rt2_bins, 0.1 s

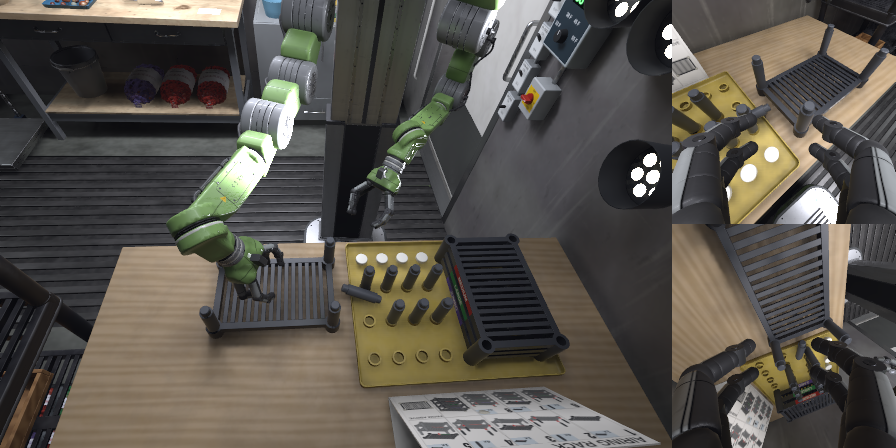R 627 -265 250, -16 36 -92, -95 18 24, 61, tips 18 -39 147, 18 38 146, -18 39 146, -18 -39 147. L 399 -26 202, 62 -45 -64, -59 -81 0, 61, tips 18 39 147, 18 -38 147, -18 -39 147, -18 38 146. Base. Camera 1008 -159 947, -61 6 -79, 0 100 7

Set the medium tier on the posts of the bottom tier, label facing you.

0 128 128 128 128 128 128 131 128 128 128 128 128 128 128 128 128 128 128 128 128 128 128 128 128 128 131 128 128 128 128 128 128 128 128 128 128 128 128 128 128 128
